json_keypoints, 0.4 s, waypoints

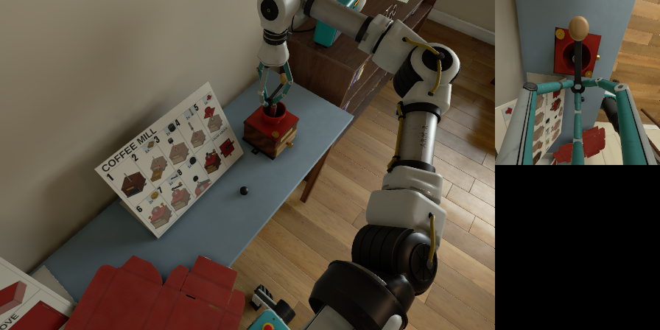R 539 -440 247, -6 4 -100, -97 25 7, 20, tips 0 -16 198, 14 9 199, -14 9 199. Base. Camera 129 77 919, 36 -38 -85, -70 -72 3
{"arm": {"points": [546.5, -444.5, 367.1, 558.5, -444.8, 246.1, 519.7, -434.6, 248.9], "thumb": [0.0, -15.5, 198.0], "index": [14.4, 9.5, 198.9], "middle": [-14.2, 9.1, 198.8]}, "base": [0.0, 0.0, 0.000]}

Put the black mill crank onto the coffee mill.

{"arm": {"points": [556.8, -489.8, 343.2, 575.1, -497.8, 221.6, 524.4, -474.6, 225.3], "thumb": [0.0, 12.7, 186.9], "index": [-26.1, -14.9, 176.9], "middle": [25.3, -14.6, 177.1]}, "base": [-0.5, 0.1, 0.000]}
